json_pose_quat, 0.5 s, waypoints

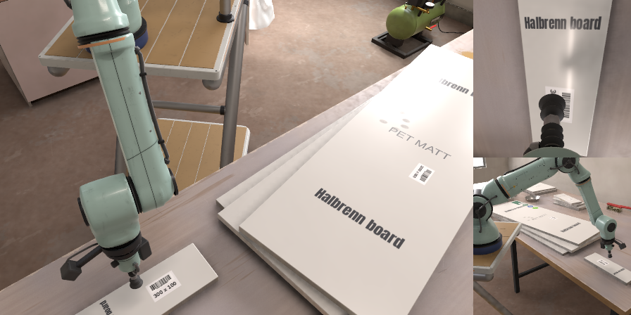R 858 157 79, 20 12 -97, -52 -83 -21, 40. Camera 1169 386 786, -68 -9 -73, -13 99 0
{"arm": {"position": [0.858, 0.157, 0.079], "rotation": [0.086, -0.952, 0.282, -0.081], "gripper": 0.040}}

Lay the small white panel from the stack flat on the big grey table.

{"arm": {"position": [0.849, 0.154, 0.166], "rotation": [0.225, -0.912, 0.270, -0.211]}}
